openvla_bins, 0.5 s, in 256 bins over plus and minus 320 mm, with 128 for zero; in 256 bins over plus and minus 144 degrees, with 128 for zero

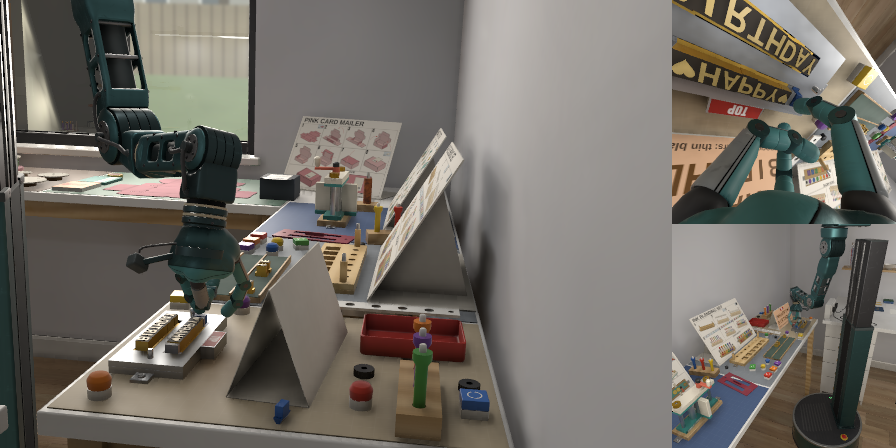R -186 130 980, -4 80 59, 12 -58 80, 33, tips 0 30 107, 19 11 153, -20 12 153. Base. Camera 372, 4 -98 -20

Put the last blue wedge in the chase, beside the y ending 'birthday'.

128 120 126 128 128 128 57 128 128 128 130 129 128 128 128 128 128 128 128
